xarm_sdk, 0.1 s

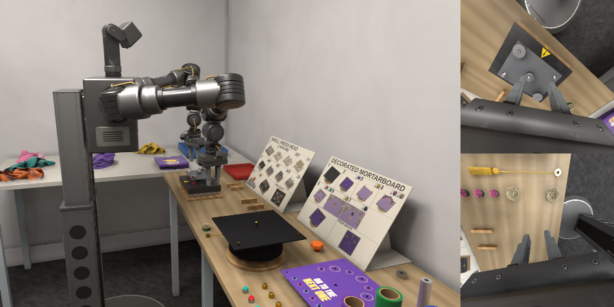R 417 -169 167, 0 0 -100, -95 -31 0, 29. L 401 192 168, 0 0 -100, -49 87 0, 44. Base. Camera 132 -1496 611, 25 94 -23, 97 -26 1
right.set_servo_cartesian([416.7, -168.6, 167.2, -179.9, 0.1, -71.7])
right.set_gripper_position(220)
left.set_servo_cartesian([400.9, 192.3, 168.1, -179.9, 0.1, -150.9])
left.set_gripper_position(341)
base.move(0.0, 0.0, 0.0)

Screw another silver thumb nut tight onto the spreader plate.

right.set_servo_cartesian([417.2, -168.5, 167.1, -179.9, 0.1, -71.7])
left.set_servo_cartesian([413.7, 245.5, 163.9, -179.9, 0.1, -126.9])
